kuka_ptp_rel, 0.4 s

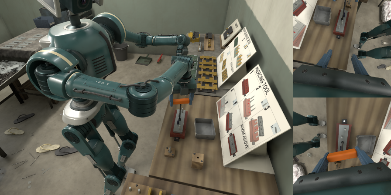R joints 85 7 -93 82 -94 86 -33, 451 35 975, -1 -1 -100, 95 31 -2, 79. L joints 25 58 -23 104 94 -86 117, 419 259 970, 1 -57 -82, -100 -1 -1, 62. Torso joints 461. Base. Camera 498 -650 1548, -23 75 -62, 97 25 -6

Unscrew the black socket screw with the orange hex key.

R: PTP_REL {A1 -1.00, A2 0.51, A3 1.21, A4 0.85, A5 -1.44, A6 0.29, A7 50.48}
R: GRIP(64.8)
